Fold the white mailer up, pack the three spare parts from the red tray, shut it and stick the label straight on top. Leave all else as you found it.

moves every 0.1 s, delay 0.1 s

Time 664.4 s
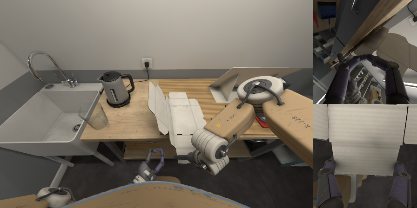C548 R545649288499596528600500502126t500424645i500575645e575554303 L507639292556516582439441553000t500511642i500500642e419612242 E500548

Lt500499499i500503498
Lt500506502i500494503
Lt500507502i500492504
Lt500505502i500494503
Lt500493497i500510495
Lt500480491i500526483
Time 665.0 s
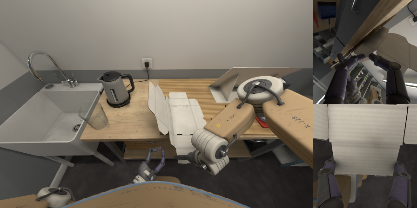C548 R545649288499596528600500502126t500424645i500575645e575554303 L507639292556516582439441553004t500516644i500495644e419612242 E500548

Lt500475487i500532476
Lt500482491i500524483
Lt500489494i500516490
Lt500496498i500508496
Lt500502500i500499501
Lt500507502i500492504
hold
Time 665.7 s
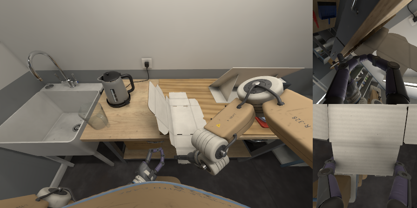C548 R545649288499596528600500502126t500424645i500575645e575554303 L507639292556516582439441553000t500513643i500499642e419612242 E500548

Lt500499500i500501500
Lt500485494i500520489
Lt500475487i500532476
Lt500480489i500526480
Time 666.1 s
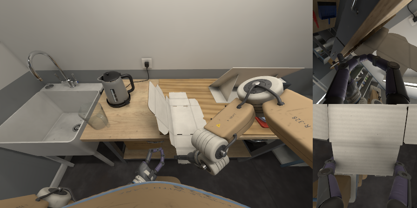C548 R545649288499596528600500502126t500424645i500575645e575554303 L507639292556516582439441553000t500511642i500501641e419612242 E500548

Lt500488494i500517489
Lt500494498i500508496
Lt500501501i500499501
Lt500506502i500492503
Lt500506502i500492503
Lt500501500i500498501
Lt500487495i500517491
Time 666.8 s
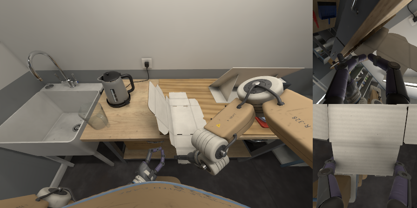C548 R545649288499596528600500502126t500424645i500575645e575554303 L507639292556516582439441553005t500516644i500495644e419612242 E500548

Lt500476488i500531479
Lt500478488i500529478
Lt500485492i500522485
Lt500491496i500513492
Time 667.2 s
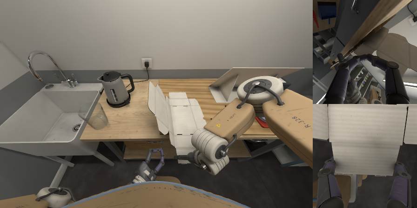C548 R545649288499596528600500502126t500424645i500575645e575554303 L507639292556516582439441553000t500511642i500500642e419612242 E500548

Lt500498499i500505498
Lt500505501i500495502
Lt500507502i500492503
Li500493503
Lt500494498i500507496
Lt500481492i500525485
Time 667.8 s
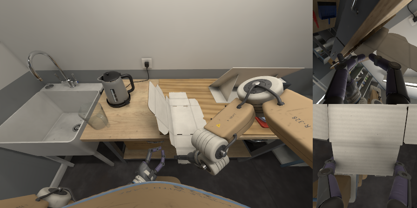C548 R545649288499596528600500502126t500424645i500575645e575554303 L507639292556516582439441553007t500518644i500494644e419612242 E500548

Lt500475487i500533476
Lt500481490i500525482
Lt500488494i500517490
Lt500495497i500508496
Lt500501500i500499501
Lt500507502i500492504
hold
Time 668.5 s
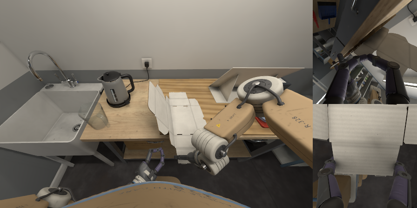C548 R545649288499596528600500502126t500424645i500575645e575554303 L507639292556516582439441553000t500514643i500498643e419612242 E500548

Lt500501501i500498501
L499499498t500487495i500517490
L488496488t500476488i500531478
L472493474t500478488i500529479e471496479
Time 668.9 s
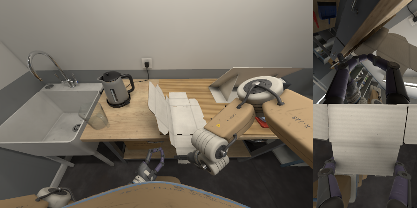C548 R545649288499596528600500502126t500424645i500575645e575554303 L506639291556516582439441553000t500512643i500500642e418612241 E500548

L462491466t500484491i500522485e461492467
R499498499 L459490464t500490495i500513492e459487462
R492495501498505500500 L464492474500500497500t500497499i500504498e465486472
R482491505494512500500 L474496489499500495500t500504501i500495502e474489488
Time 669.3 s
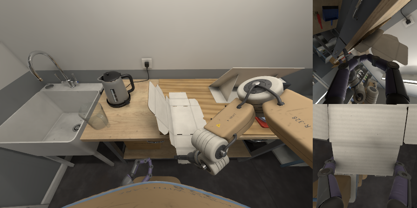C548 R544649289500596527600500499126t500424645i500575645e574554303 L489635278556516581439442554000t500512642i500500641e401607228 E500548

R475490508491516501500 L479499499498500493500t500506502i500492504e481491499
R475490510491517502500 L480499501498500493500
R476491511491518503500 L480499501498500493500t500496499i500505498
R477492511491517503500 L481499500498499493500t500483492i500523486
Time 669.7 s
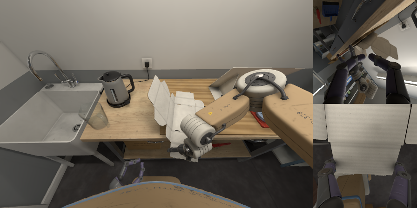C548 R535645292503599515597500478126t500424645i500575645e572550304 L482635277557514581434449556007t500517644i500494645e395604227 E500548

R478493511491516503500 L481499500498499493500t500475487i500533476
R478493512491517504500 L480499500497500493500t500480489i500526480
R479495513492517505500 L480499500497500494500t500487494i500518489
R480497514493517505500 L481499501498500494500t500494497i500509495
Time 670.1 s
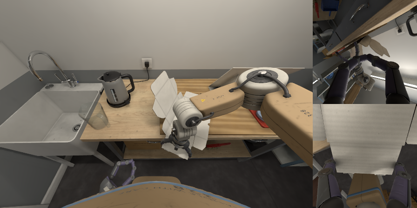C548 R523643298499600499587500451126t500424645i500575645e570548304 L472635278558511580429460557000t500511642i500501641e387598227 E500548

R481498515493517506500 L481499501498500493500t500501500i500501500
R482498515493517507500 L481499500497500493500t500507502i500492504
R482498515494517507500 L481499500497500493500
R482498515494517507500 L481499500498500494500t500503501i500495502
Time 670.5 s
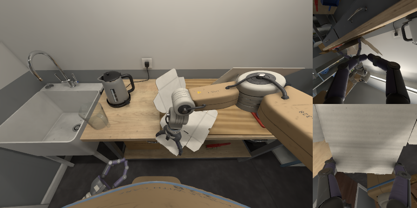C548 R515642304490599490573501431126t500424645i500575645e570551303 L463635278560508580425470559005t500517644i500495644e381594227 E500548

R482498516494517507500 L481499500498500494500t500489495i500515491
R483499515495518506500 L481499500497501493500t500477489i500530479
R484499515496518506500 L481499501497501493500t500477488i500530478
R485499514497518506500 L481499500497500494500t500484492i500522485
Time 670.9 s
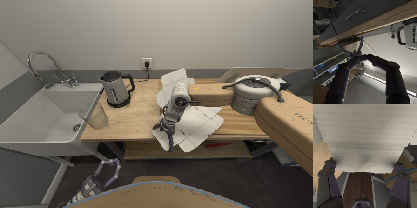C548 R506642311477596486553500415126t500424645i500575645e569554303 L454635279561505579423480561000t500511642i500501641e377590227 E500548

R486499514498519506500 L481499500497500494500t500491496i500514492
R486499514498519506500 L481499501498500493500t500498499i500505498e495494503
R487499514498519506500 L481499501498500493500t500504501i500496502
R488499514499519506500 L481499501497501494500t500507502i500492504
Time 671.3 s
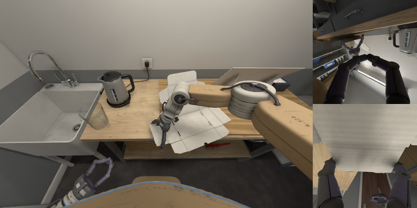C548 R500642318466594490528500404126t500424645i500575645e569558302 L446635280562502579422490562000t500513643i500499642e375587227 E500548

R490500513500519505500 L480499500497501494500t500505502
R492500511500518504500 L482499500497500494500t500496499i500505498e496495493
R495500507500514503500 L487499499498500495500t500482493i500523486e498496493
L495498499t500475486i500533475
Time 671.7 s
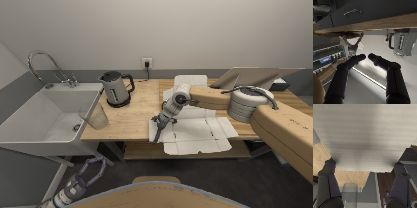C548 R496643323459591499503500400126t500424645i500575645e570561301 L438635280563501578422500563000t500512643i500500642e373584225 E500548

Lt500480489i500526480
R501499499 Lt500488493i500518488
R501499499500501501500 Lt500494497i500509495
Lt500501500i500501500
Lt500507502i500492504
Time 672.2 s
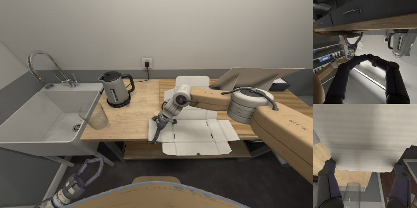C548 R495643323459591499502500400126t500424645i500575645e571562301 L438635280563500578422500563000t500511642i500500641e373584225 E500548

L502499499
Lt500503501i500495502
Lt500489496i500514492
Lt500477489i500529480
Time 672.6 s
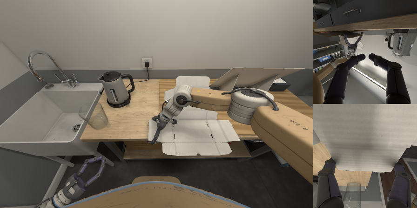C548 R495643323458591499501500400126t500424645i500575645e571562301 L438636280563500578422500563006t500517644i500494644e373585225 E500548

Lt500476488i500531478
Lt500485492i500521486
Lt500492496i500513493
Lt500498499i500504498
Lt500505502i500495503
Lt500506502i500492504
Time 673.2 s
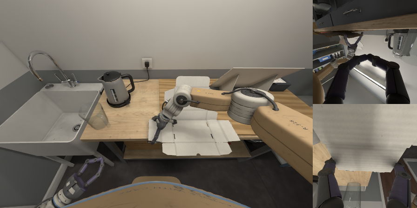C548 R495643323458591499501500400126t500424645i500575645e571562301 L438636280563500578422500563000t500513643i500499642e373585225 E500548

hold
Lt500491496i500512493
Lt500479490i500528481
Lt500476488i500532477
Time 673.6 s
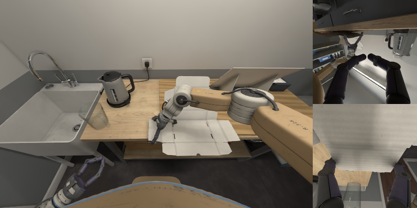C548 R495643323458591499501500400126t500424645i500575645e571562301 L438636280563500578422500563000t500512642i500499642e373585225 E500548

Lt500483491i500523484
Rt500524507i500465508 Lt500490495i500515491
Rt500507503i500490504 Lt500497498i500506497
Rt500499500i500501501 Lt500504501i500497502
Rt500497499i500502500 Lt500507502i500492504
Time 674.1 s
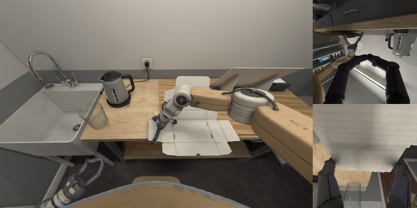C548 R495643323458591499501500400126t500421644i500578644e571562301 L438636280563500578422500563000t500513642i500500642e373585225 E500548

Rt500496498i500503499
Rt500490492i500509493 Lt500497499i500503498
Rt500491493i500509493 Lt500483493i500521487
Rt500496497i500506496 Lt500474487i500533476
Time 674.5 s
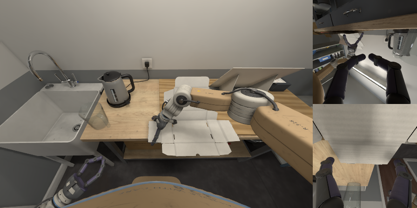C548 R495643323458591499501500400126t500414639i500583641e571562301 L438636280563500578422500563001t500515643i500497643e373585225 E500548

Rt500501501i500501499 Lt500480489i500527480
Lt500487493i500519488
R501496499 Lt500494497i500510494
R501484499 Lt500501500i500501500
